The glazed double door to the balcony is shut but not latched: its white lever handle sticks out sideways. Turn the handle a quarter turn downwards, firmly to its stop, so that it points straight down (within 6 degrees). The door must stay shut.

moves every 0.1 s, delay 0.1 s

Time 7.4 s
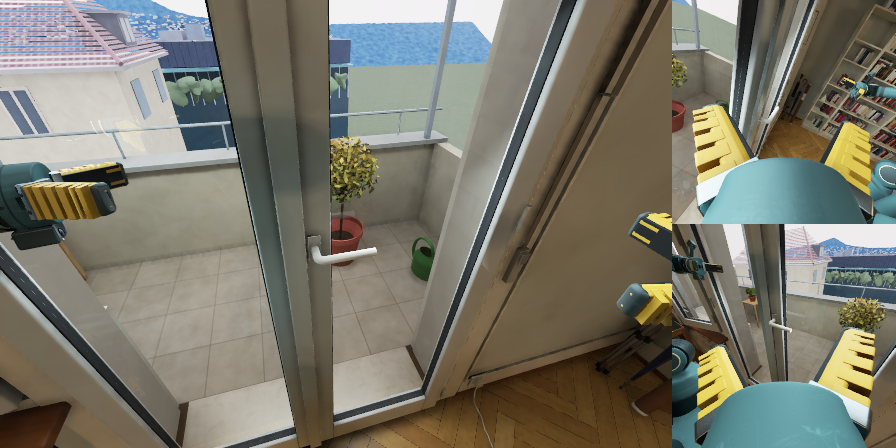C535 R577550307426507566565488575087e574519205 L432539328587507548549482415087e425530228

hold
R496506504498500498500
R490515510494501496500
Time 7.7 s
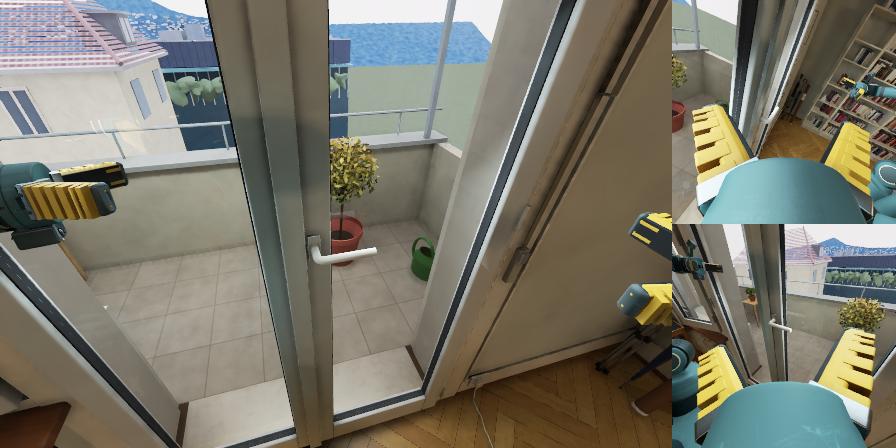C535 R577551307426509566565488575087e574519205 L432539329587507548549482415087e425530229

R483525516491502493500
R478532519489502489500
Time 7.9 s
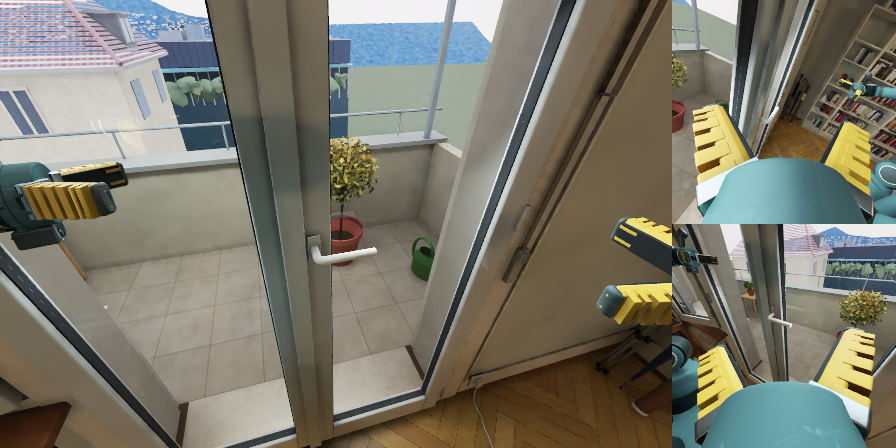C535 R573556311427517566566490575087e575519207 L432539328587507548549482415087e425530228

R476535519489502487500
R476535518489503486500
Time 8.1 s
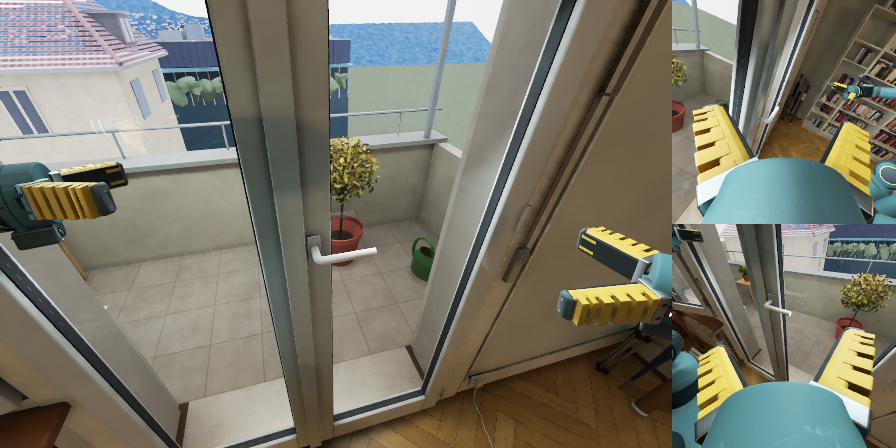C535 R568564315430529565566490575087e575519209 L432539328587507548549482415087e425530228

R478533516491504484500
R477532515494504483500
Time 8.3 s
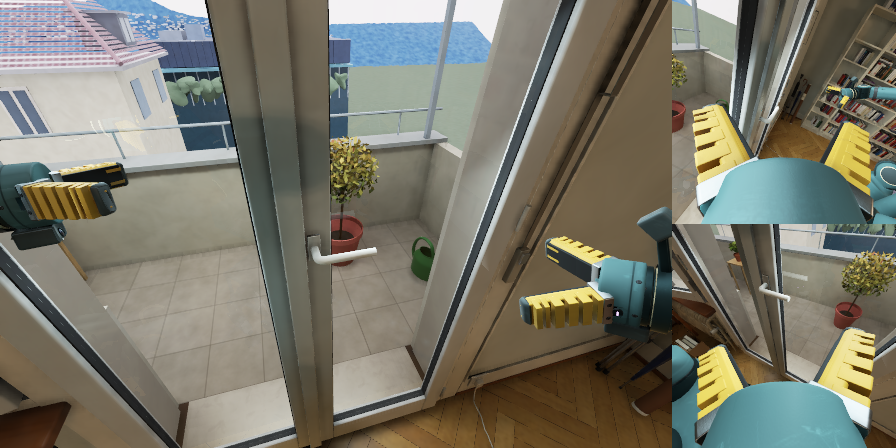C535 R563571319436542565566487574087e575519211 L432539328587507548549482415087e425530228

R478529514496503483500
R478526513498503483500
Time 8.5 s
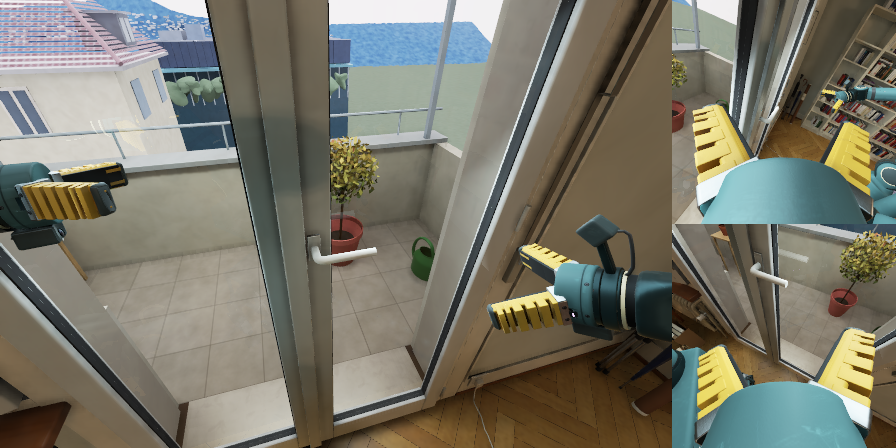C535 R558578322443552564566481573087e576519214 L432539328587507548549482415087e425530228

R478522513501503483500
R478519512503503482500
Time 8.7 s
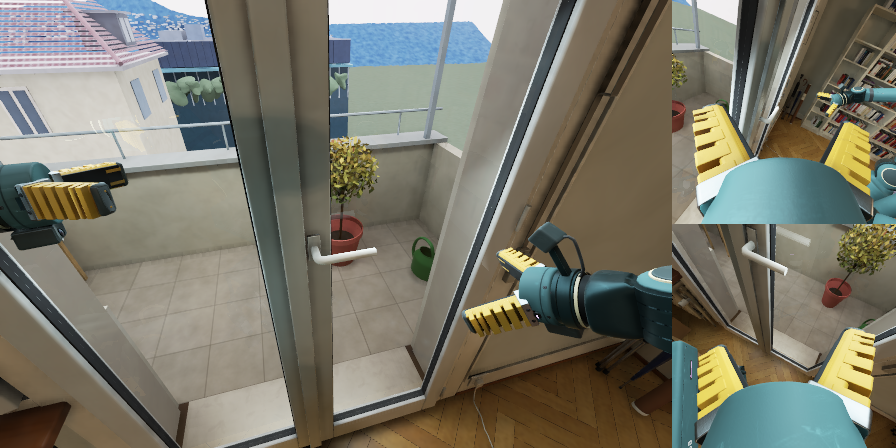C535 R553583325452558566564472571087e575519216 L432539328587507548549482415087e425530228

R478514512505502483500
R476510512507501484500
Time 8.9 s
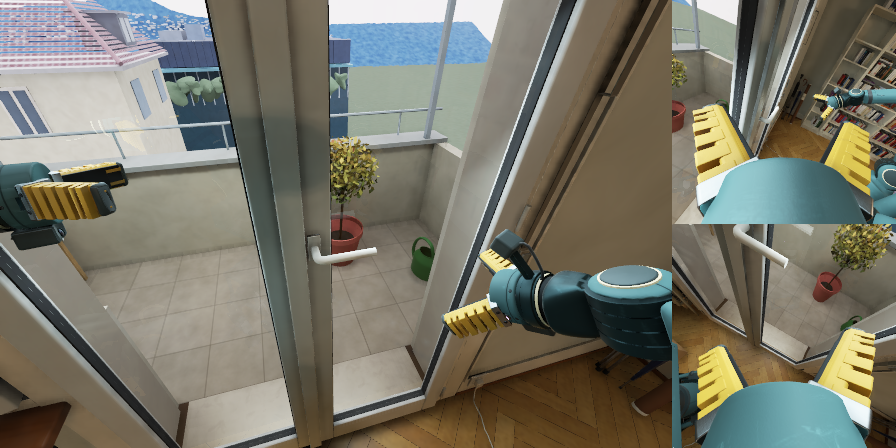C535 R549586327459561568562464570087e575518218 L432539328587507548549482415087e425530228

R476505511510501485500
R474500509512500487500
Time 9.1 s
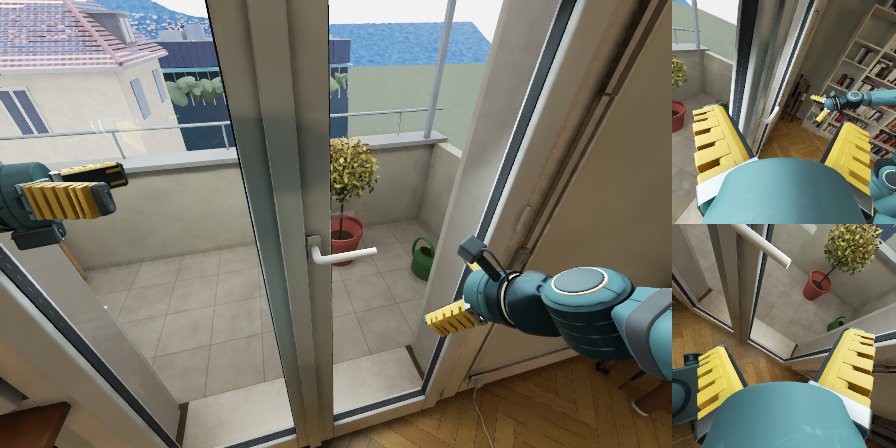C535 R542588330468560573556450566087e574518222 L432540328587507548549482415087e425530228

R472497508513499489500
R471494507514499490500
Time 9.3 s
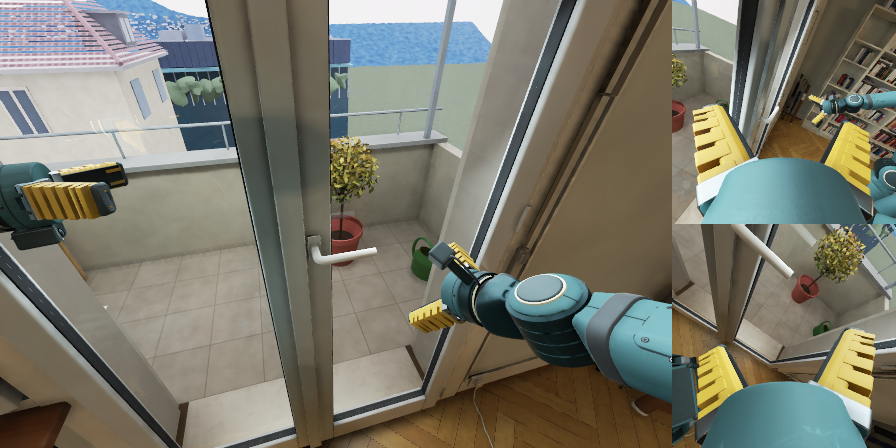C535 R536587332473556578550439561087e574519225 L432539328587507548549482415087e426530229

R470489505516498492500e500501511
R467486502516497494500
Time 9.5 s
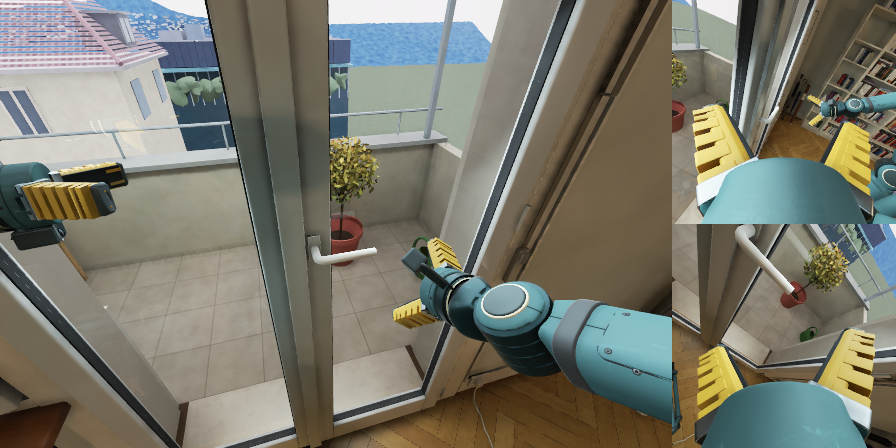C535 R529585333475548584545429554087e574519227 L432540328587507548549482415087e425530228

R468487499515496496500
R474489498512496498500
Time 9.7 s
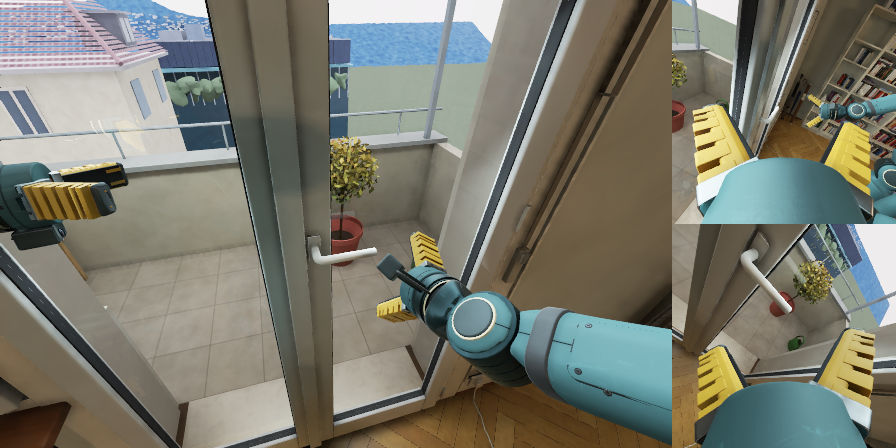C535 R522582333474539588541422546087e574519229 L432540328587507548549482415087e426530229

R484492499508497499500
hold
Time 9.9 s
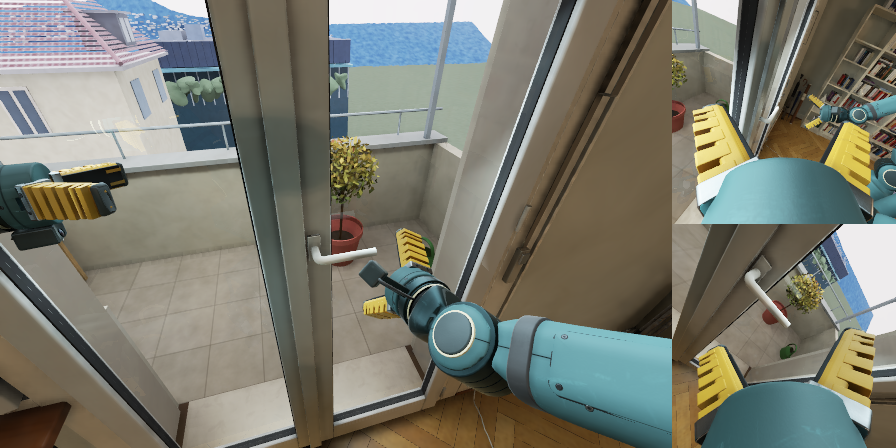C535 R518580333472533590539418542087e574519230 L432540328587507548549482415087e425530228

hold
R500500500
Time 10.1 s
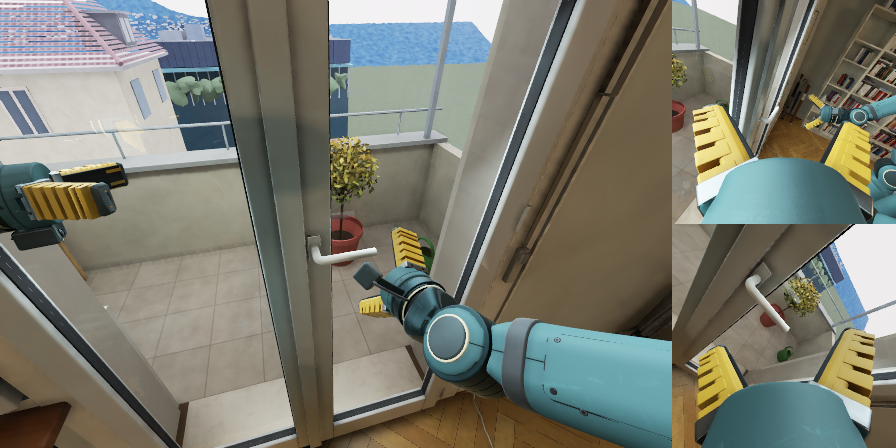C535 R518580333472533590539418542087e574519231 L432540328587507548549482415087e425530228

R500500500
R500500500500500500461
R500505505503501498500
R499514511506503496500
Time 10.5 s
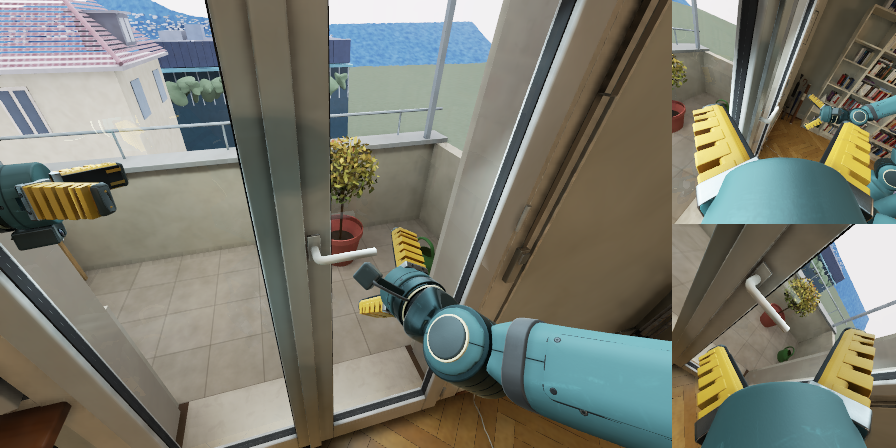C535 R518580333472532591539418541087e574520233 L432540328587507548549482415087e425530229

R498521518509504493500
R497524522512504491500
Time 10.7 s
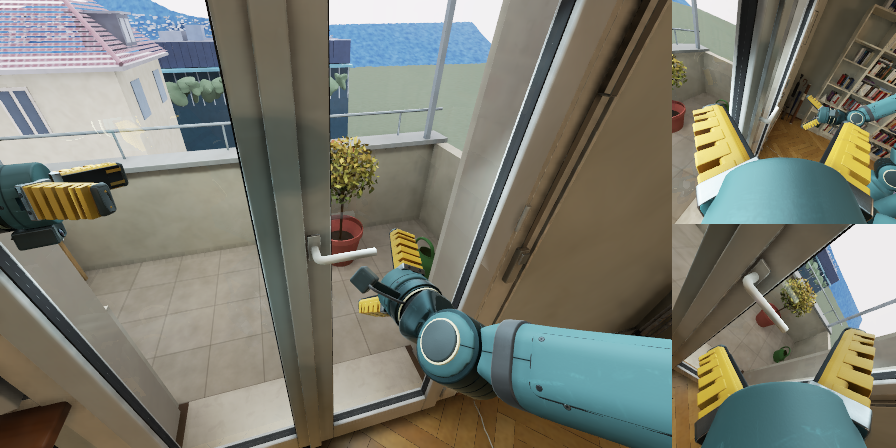C535 R518584336476528593537414536086e574522242 L432540328587507548549482415087e425530229

R496522522514504490500
R496521523514505490500
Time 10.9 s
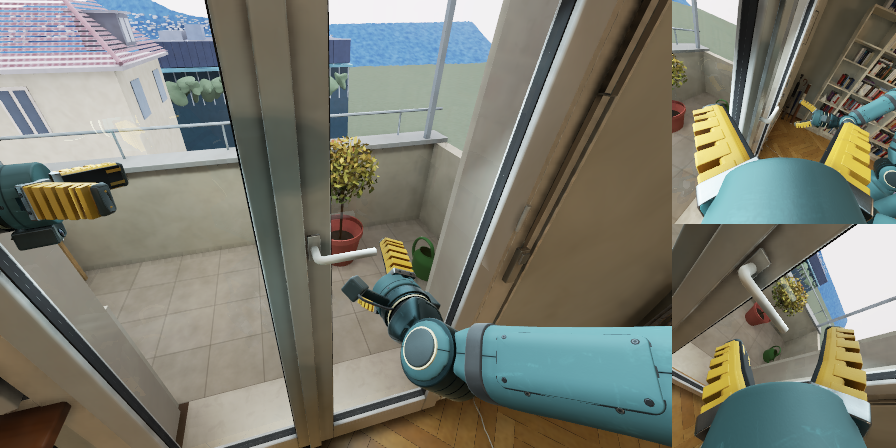C535 R517589341480521596531409526050e574526253 L432540328587507548549482415087e425530228

R497517524513505490500
R497514524513505490500
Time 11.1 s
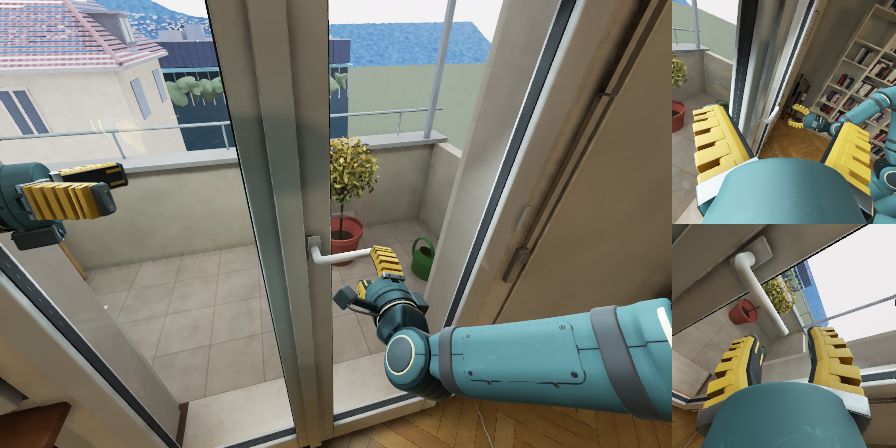C535 R516594346485512598524404516049e572531263 L432540328587507548549482415087e425530228

R496512523514505490500
R496510524514505490500
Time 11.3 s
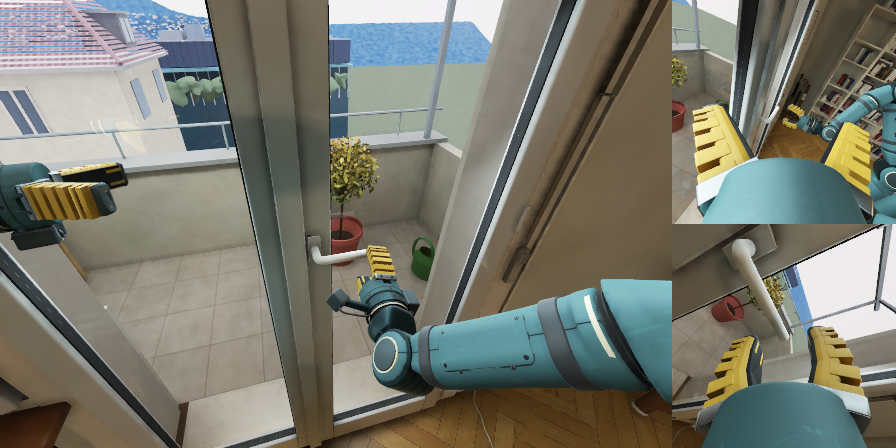C535 R516596352490503599517402505049e569536272 L432540328587507548549482415087e425530228

R497506522512505491500
R497503518509504493464
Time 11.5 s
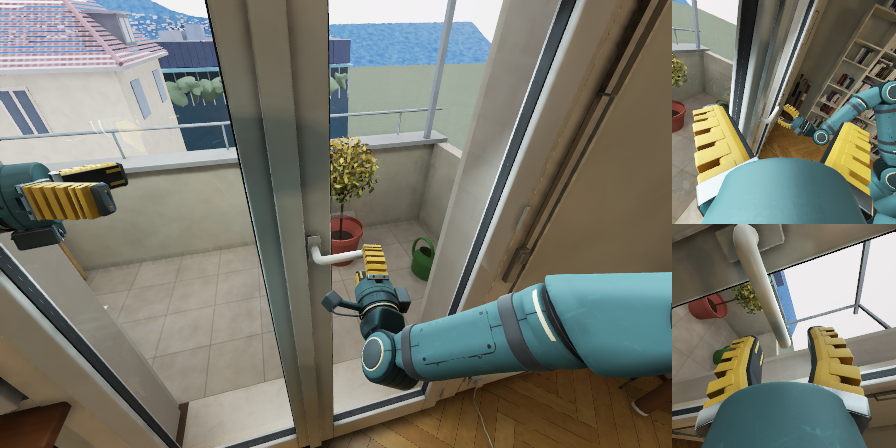C535 R515598357493494600509401494049e566540278 L432540328587507548549482415087e425530228

R497502515506502495500
R498501513
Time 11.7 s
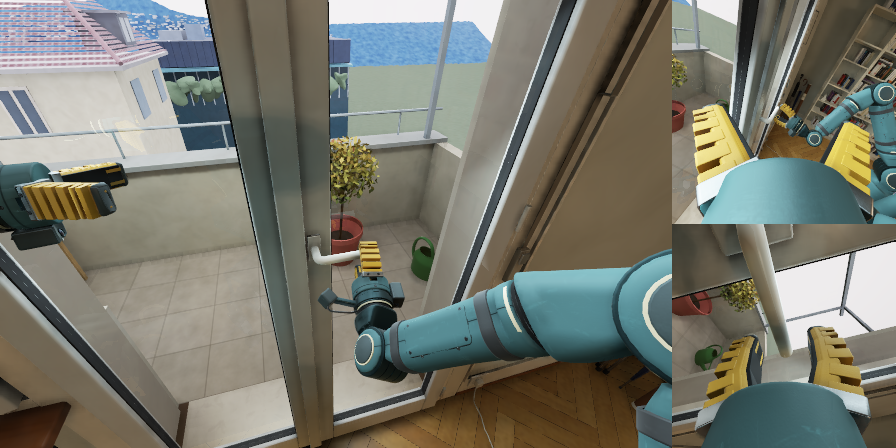C535 R514599361495488599504401488049e564543281 L432540328587507548549482415087e425530228

R499500509
R500499504
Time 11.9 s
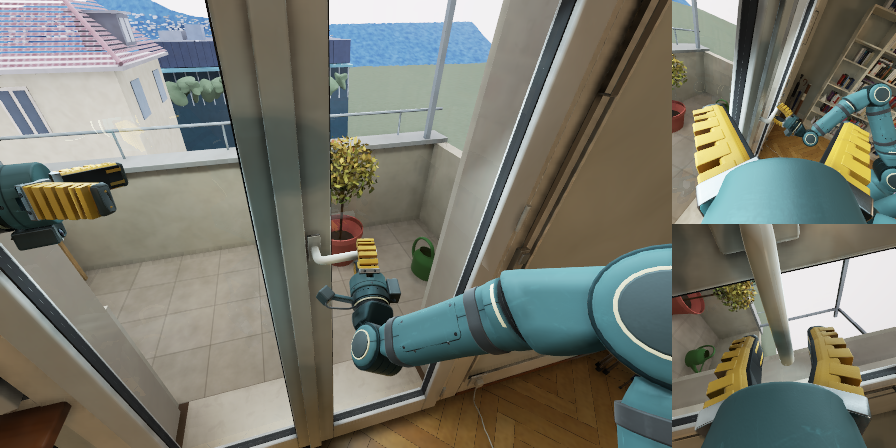C535 R514599363495487599503401487044e563544282 L432540328587507548549482415087e425530228

hold
R500500500
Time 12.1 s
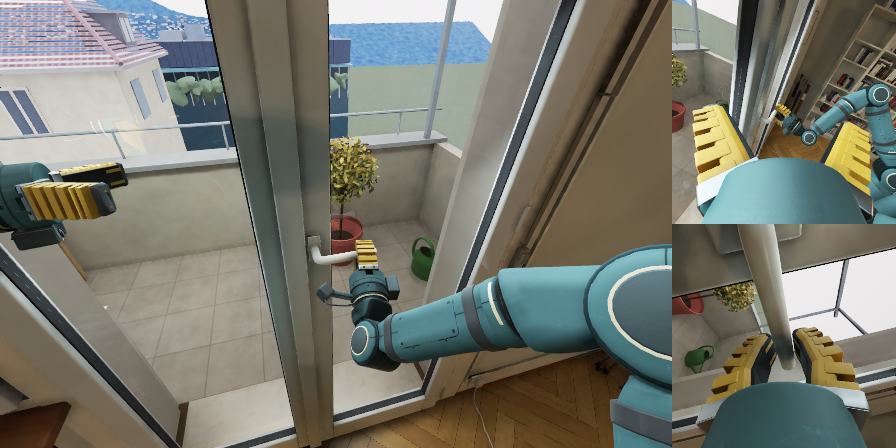C535 R514599364495487599503401487017e563544282 L432540328587507548549482415087e425530228

hold
hold
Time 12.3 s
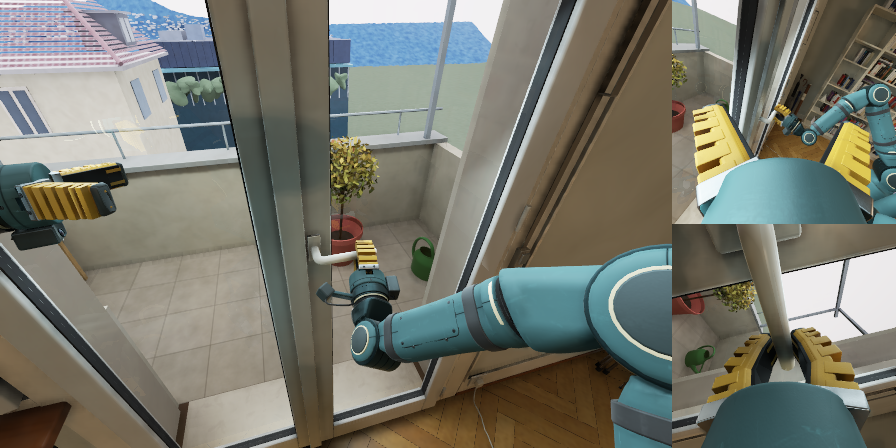C535 R514599364495487599503401487017e563544282 L432540328587507548549482415087e425530228

R500505500499500505500
R500510500498500510500
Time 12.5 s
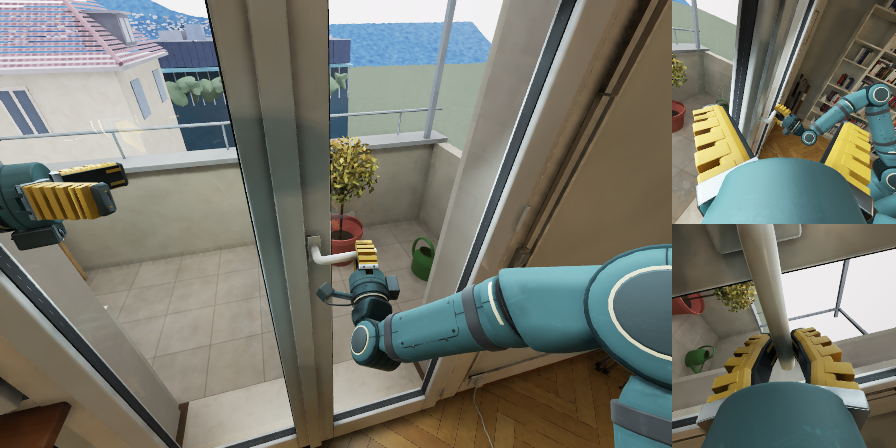C535 R513599364495487599503401487017e563544282 L432540328587507548549482415087e425530228

R499516500496500514500
R497519499495500517500
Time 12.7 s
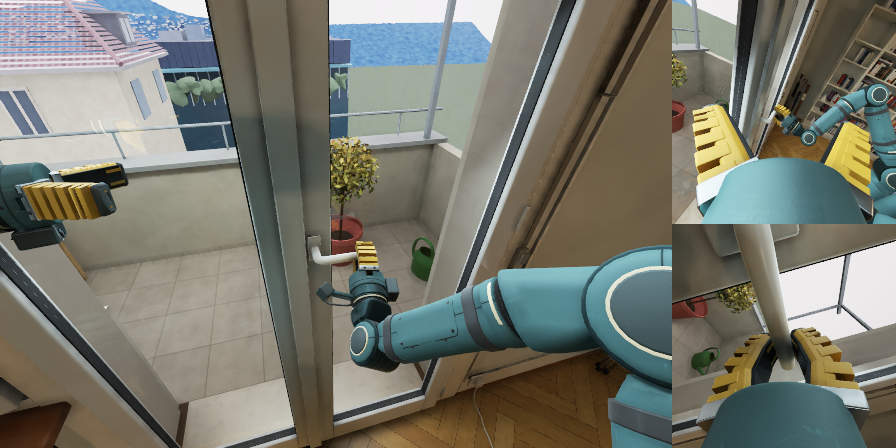C535 R513601364497488599513402488017e565547285 L432540328587507548549482415087e425530229

R495519499494500519500
R494520498494500519500
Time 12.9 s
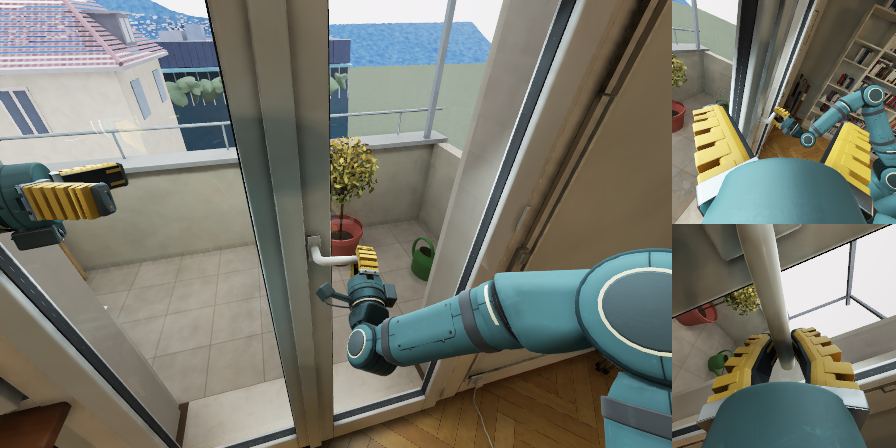C535 R513605364498491600526404492017e566550287 L432540328587507548549482415087e425530228

R492519498494499519500
R491519498495499519500
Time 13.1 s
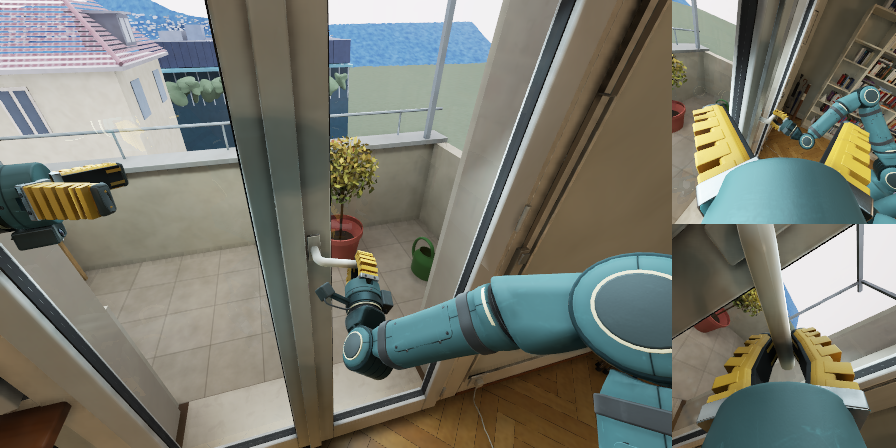C535 R512608363499495600539408496017e567553289 L432540328587507548549482415087e425530229

R489518497495500519500
R488517497494500519500
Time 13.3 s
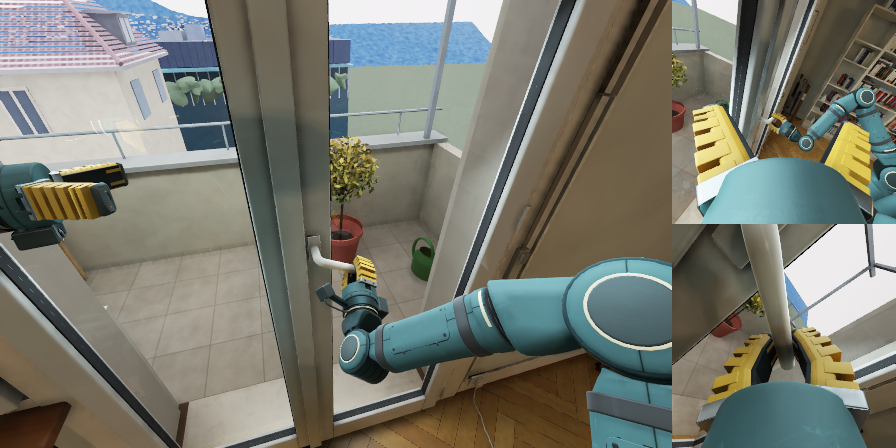C535 R510612363499498600552415499017e568557291 L432540328587507548549482415087e425530229

R487516497494499519500
R486514496495499519500
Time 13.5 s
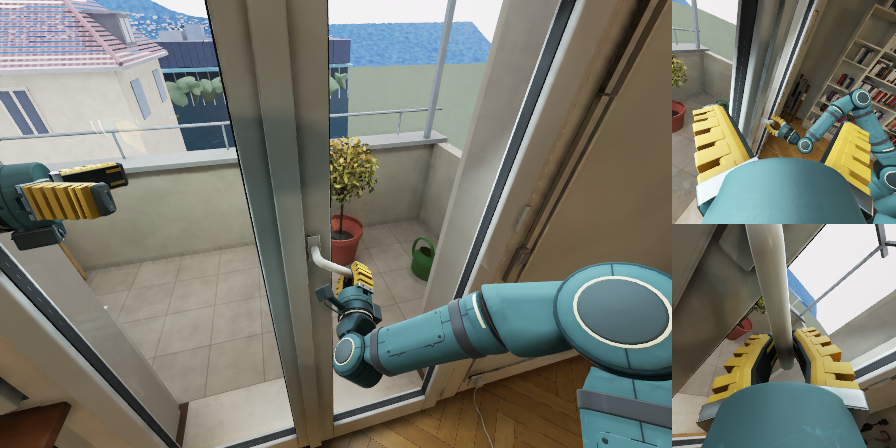C535 R508615362500502600564423502017e569560293 L432540328587507548549482415087e425530228

R484513496495500519500
R483513496494500519500
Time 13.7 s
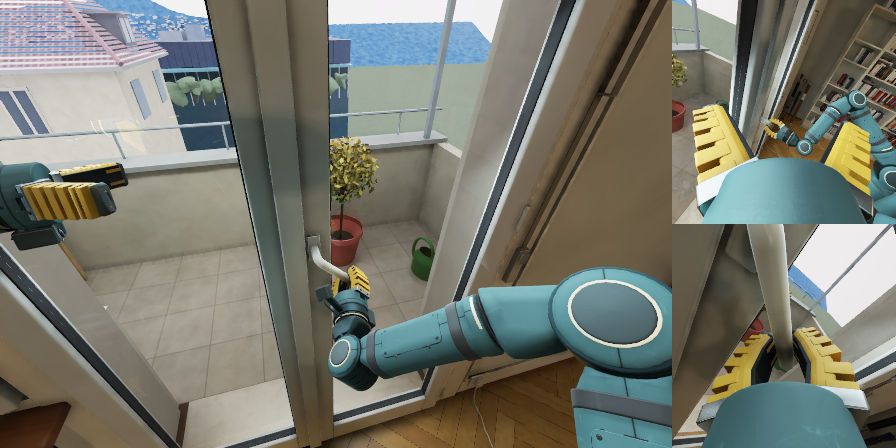C535 R505618362499506600574433505017e569564295 L432540328587507548549482415087e425530229

R482511495494499518506
R482509495495499518500
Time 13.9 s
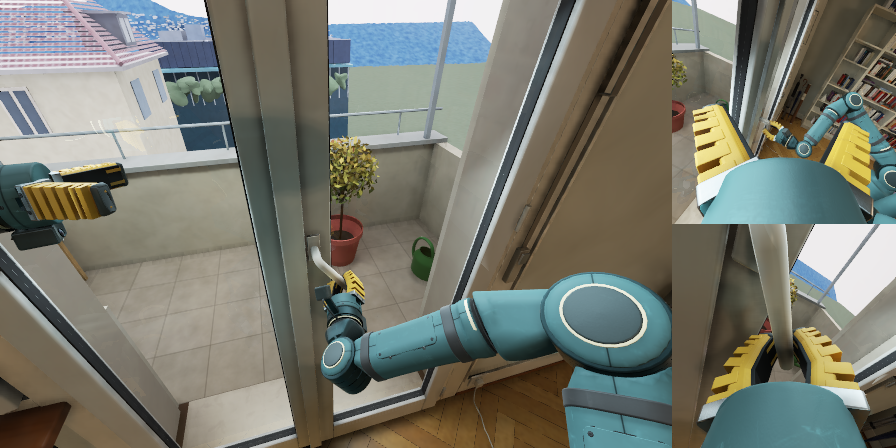C535 R502620361498509600583444507018e570567296 L432540328587507548549482415087e425530229

R481508495495499519500
R480507494495499518500
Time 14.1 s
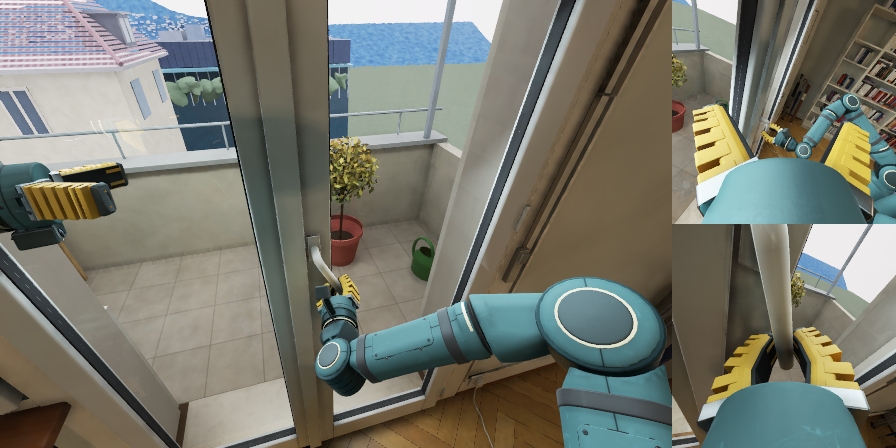C535 R498621360497512599590457508018e570571298 L432540328587507548549482415087e425530228

R479505494495499518500
R479503494495499518500
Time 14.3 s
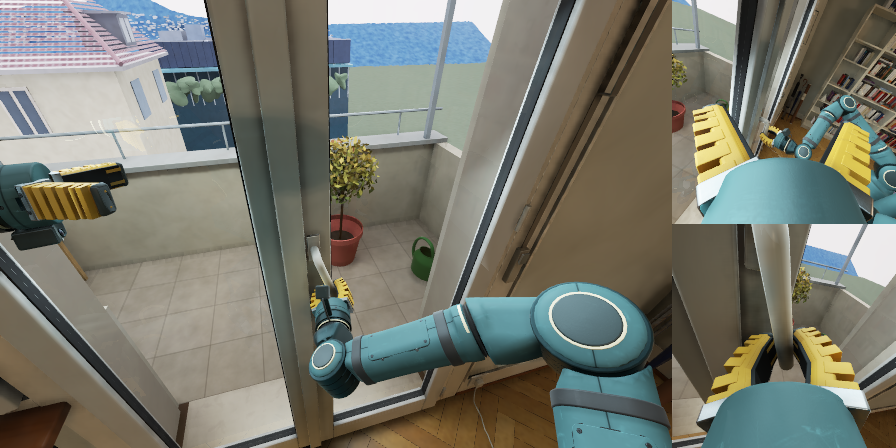C535 R495623359495515599595470510018e570575299 L432540328587507548549482415087e425530228

R478501494495499519500
R478500494495499518500
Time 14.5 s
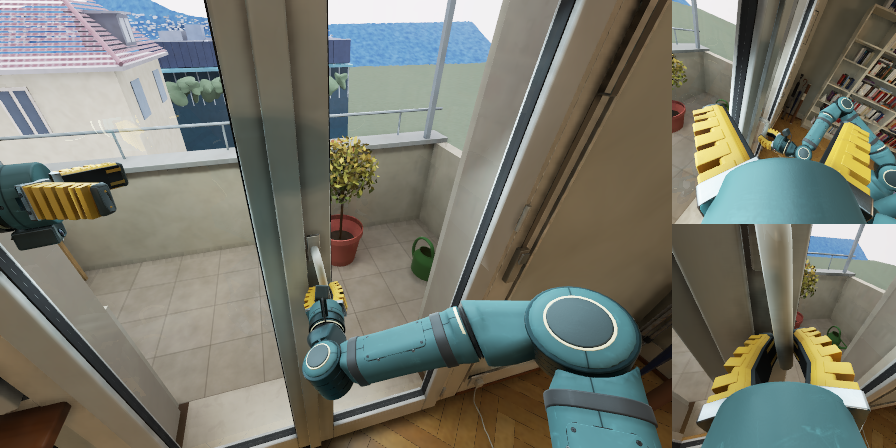C535 R491623358492518598598484511018e570578300 L432540328587507548549482415087e425530228

R481498495496499516500
R479498494497497513500
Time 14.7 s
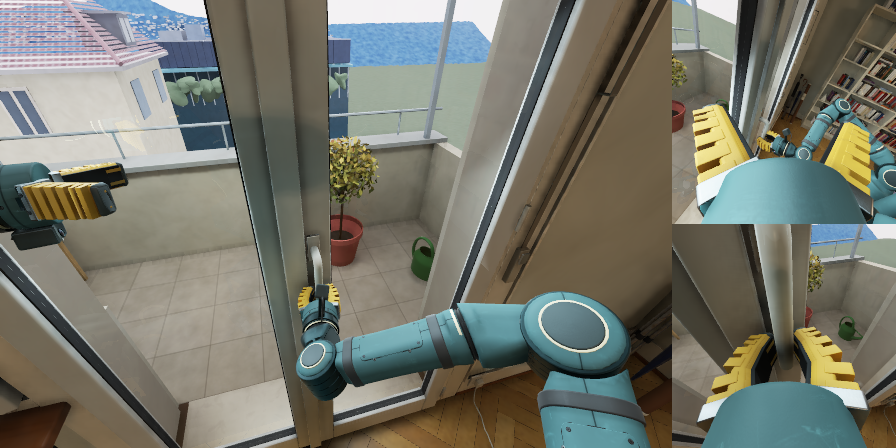C535 R489623358491520598599497510020e570581301 L432539328587507548549482415087e425530228

R479498495498497508500
R480499496499497504490
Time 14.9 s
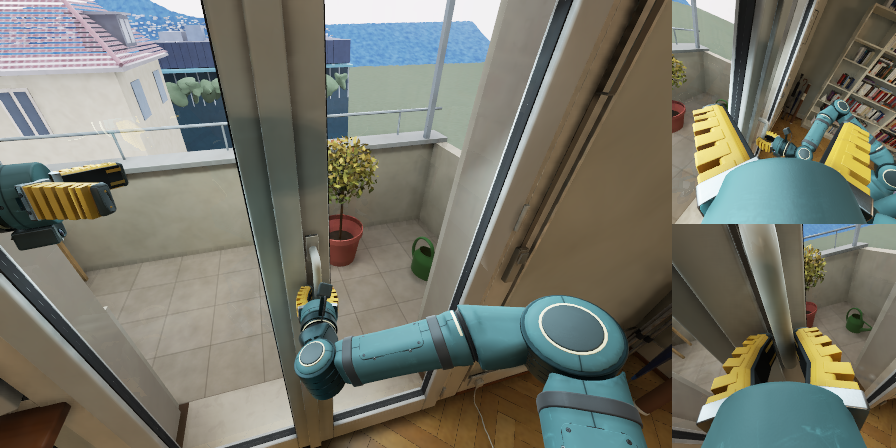C535 R488623357490521597600504509023e570582301 L432539328587507548549482415087e424530229

R481499497499496503493
hold
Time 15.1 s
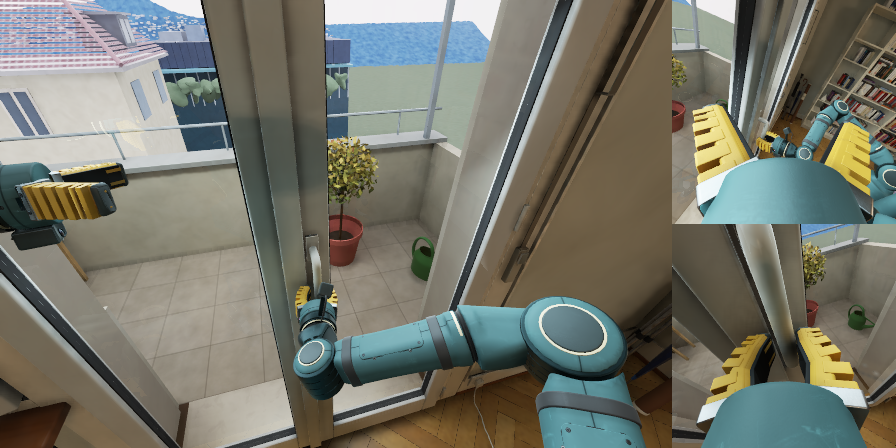C535 R488623357491522597600505508024e570582301 L432539328587507548549482415087e424530229

R481500497500496502500
hold
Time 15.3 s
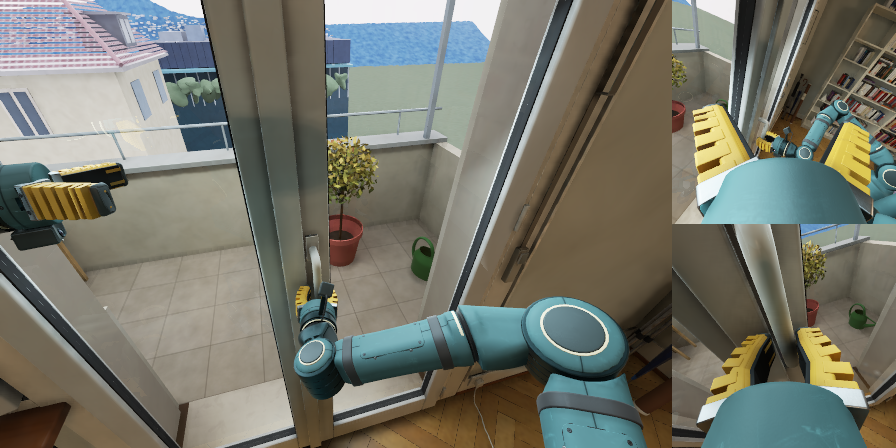C535 R488623357490522597599506509024e570582301 L432539328587507548549482415087e424530229

hold
hold
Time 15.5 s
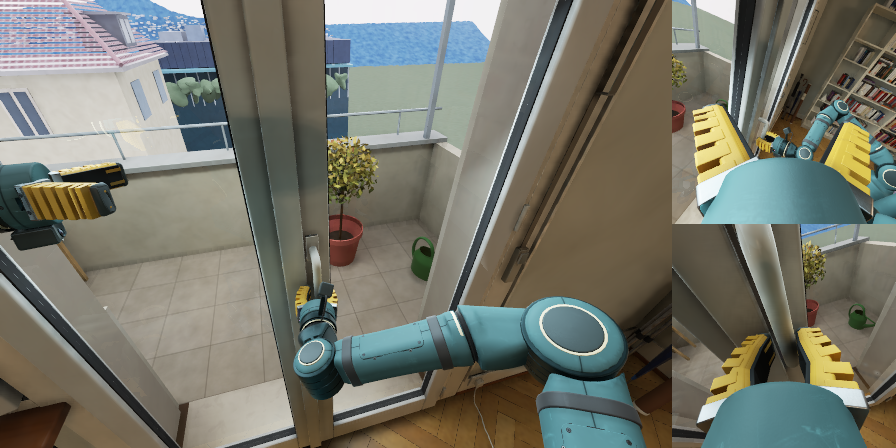C535 R488623357491522597599506508024e570582301 L432539328587507548549482415087e424530229

hold
R490501499500496502512
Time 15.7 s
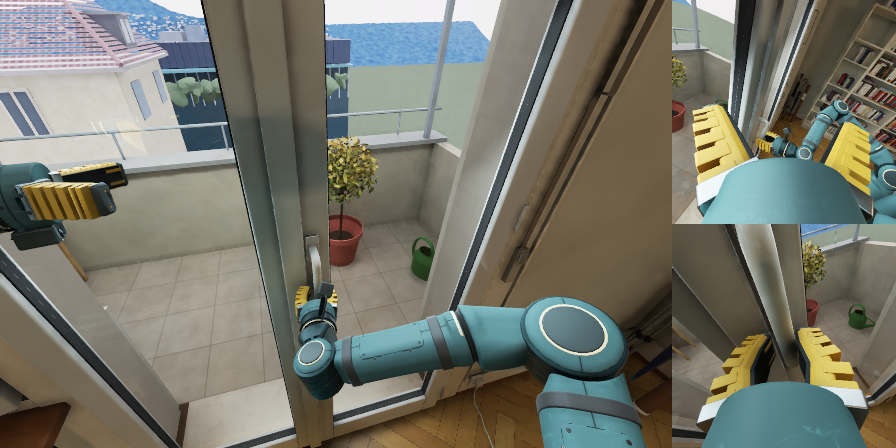C535 R488623357491522597599506508024e570582301 L432539328587507548549482415087e424530229

R497502501500496502519
R505503502
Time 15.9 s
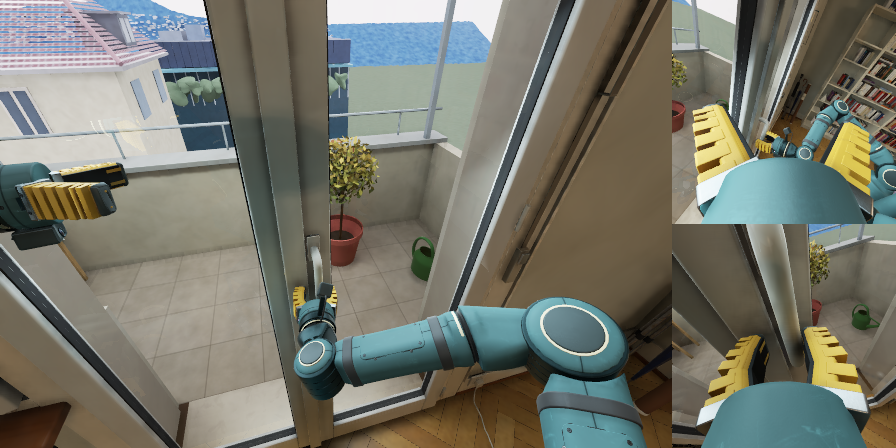C535 R488623357487522597599506512042e573582301 L432540328587507548549481415087e426530228

R506501500500500501520
R505499489
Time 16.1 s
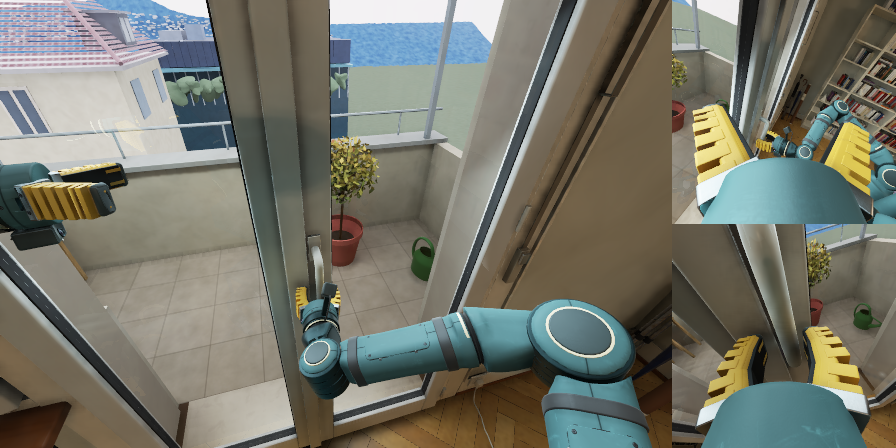C535 R489623357487522597599507512058e573583300 L432539328587507548549482415087e425530228

R505497477499500500529
R509493464497500499500
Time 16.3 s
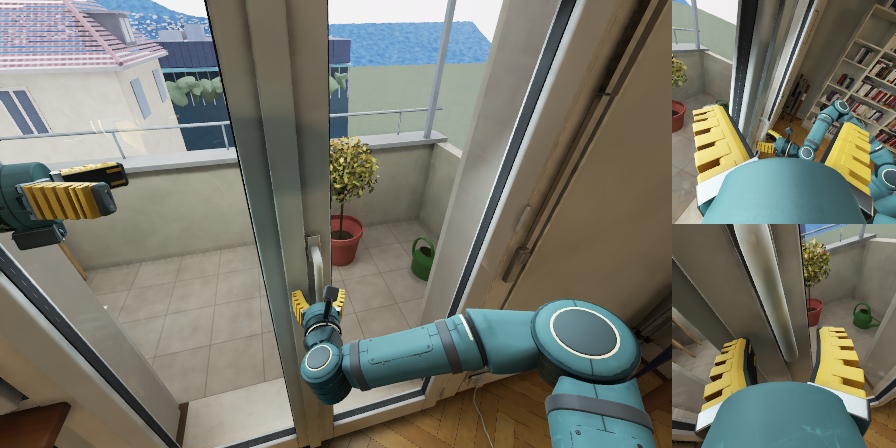C535 R490623352487522597599507512078e576582299 L432540328587507548549482415087e426530228

R513488455495500499500
R513480454493500498500
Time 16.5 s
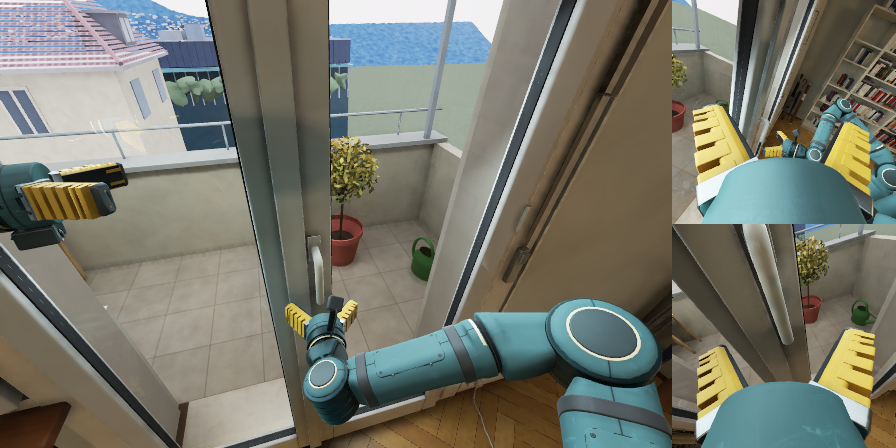C535 R493620342487526596599507512087e578578297 L432540328587507548549482415087e425530228

R511474457491500497500
R509474465490500497500
